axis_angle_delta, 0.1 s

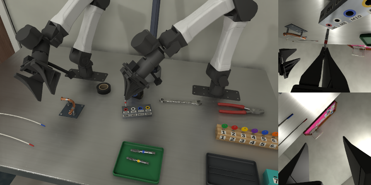R 353 -307 117, 88 27 -39, -1 83 56, 75. L 272 -37 91, 50 -59 -63, 75 67 -4, 5. Camera 859 136 621, -75 -17 -64, -22 98 0

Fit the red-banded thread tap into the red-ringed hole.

right position: 0.0 0.0 0.0
left position: 0.0 0.0 -0.2; rotation: -0.61 0.75 -0.25 0.1; gripper: 0.0
